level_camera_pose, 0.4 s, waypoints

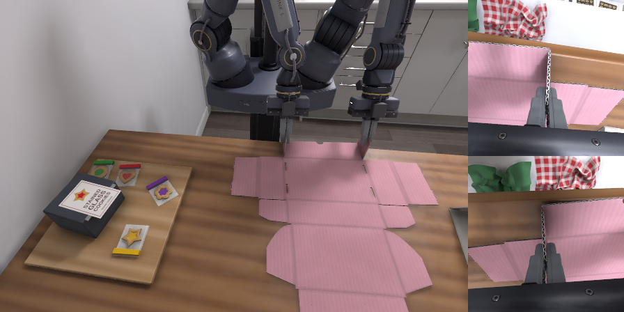R 126 510 548, -3 91 -41, 100 -1 -9, 2. L 350 509 527, -3 91 -41, 100 0 -9, 2. Base. Camera 563, -3 72 69, 100 4 0
R531627387497591459600499491002 L587627382497591459600500491002 B500500500

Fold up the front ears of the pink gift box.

R518627384496591459600500490000 L574627379496591459600500490000
